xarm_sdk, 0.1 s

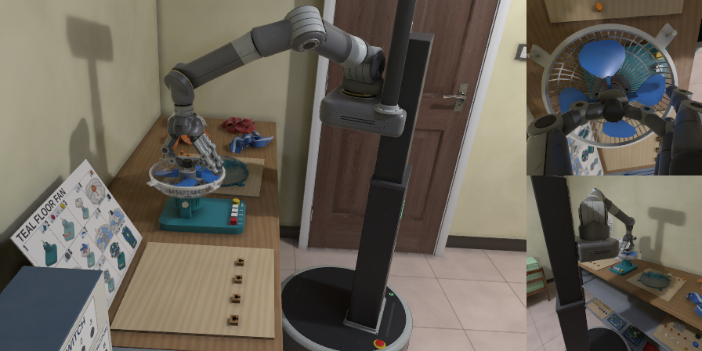R 510 425 198, -6 -1 -100, -98 -20 6, 26, tips 0 -27 158, 30 95 176, 0 22 160, -30 104 173. Base. Camera -201 1603 805, 32 -85 -42, -92 -38 6
arm.set_servo_cartesian([509.9, 425.3, 197.9, 176.7, 0.1, -78.7])
arm.set_gripper_position(144)
arm.move_thumb(0.0, -26.8, 158.0)
arm.move_index(30.3, 94.6, 176.1)
arm.move_middle(0.0, 22.3, 159.9)
arm.move_ring(-30.3, 103.9, 173.0)
base.move(0.0, 0.0, 0.0)

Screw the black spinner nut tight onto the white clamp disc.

arm.set_servo_cartesian([509.9, 425.6, 199.7, 176.7, 0.1, -77.7])
arm.set_gripper_position(164)
arm.move_thumb(0.0, -28.8, 158.0)
arm.move_index(30.3, 94.4, 176.2)
arm.move_middle(0.0, 25.3, 160.0)
arm.move_ring(-30.3, 106.4, 172.0)
base.move(0.1, 0.0, 0.0)
